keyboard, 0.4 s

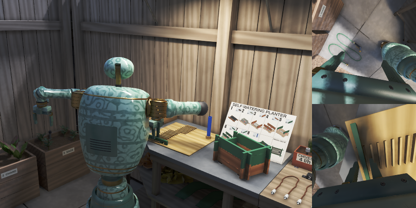R 20 771 1792, 1 100 0, 64 -1 77, 32. L -736 713 1828, 0 100 0, 96 0 -27, 110. Base. Camera 813, 1 29 96, 100 -3 0

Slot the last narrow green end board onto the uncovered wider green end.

R> f6 w1
